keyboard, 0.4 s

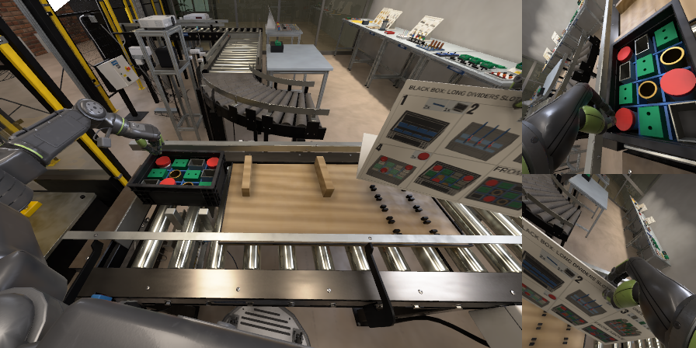R 532 160 355, 3 99 10, 28 -10 96, 0, tips 14 41 124, 23 54 124, 7 52 126, -10 43 56, -22 42 51. L -404 439 528, -8 98 16, -89 1 -46, 0, tips 15 -39 124, 17 -51 125, 7 -43 68, -10 -41 61, -21 -40 55. Base. Head 10 47. Camera 557, 0 73 68, 100 0 0

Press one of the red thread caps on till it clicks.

L> f7 s1
